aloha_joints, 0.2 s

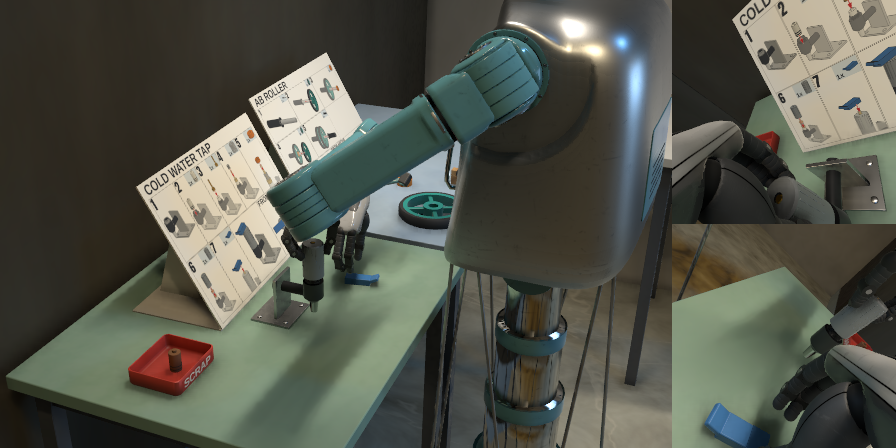R joints 48 26 -81 84 79 -46 -47, 369 -25 50, 0 0 -100, -5 100 0, 37, tips 15 21 125, 21 73 126, 4 72 125. L joints 55 28 -89 118 23 -113 123, 370 134 150, 0 0 -100, -77 -64 0, 33, tips 15 -23 124, 21 -71 125, 5 -71 125. Torso joints 479. Base. Camera -300 1354 886, 41 -80 -44, -89 -45 -1
[0.954, 0.488, -1.556, 2.053, 0.404, -1.967, 2.143, 0.34, 0.015, -0.023, 0.124, 0.021, -0.071, 0.125, 0.005, -0.071, 0.125, 0.831, 0.451, -1.418, 1.461, 1.371, -0.804, -0.819, 0.39, 0.015, 0.021, 0.125, 0.021, 0.073, 0.126, 0.004, 0.072, 0.125, 0.479, 0.000, 0.000, 0.000]

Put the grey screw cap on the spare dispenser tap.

[0.946, 0.487, -1.564, 2.040, 0.390, -1.952, 2.142, 0.19, 0.017, -0.034, 0.122, 0.021, -0.064, 0.124, 0.005, -0.067, 0.124, 0.831, 0.451, -1.418, 1.461, 1.372, -0.805, -0.819, 0.39, 0.015, 0.021, 0.125, 0.021, 0.073, 0.125, 0.004, 0.072, 0.125, 0.479, 0.000, 0.000, 0.000]
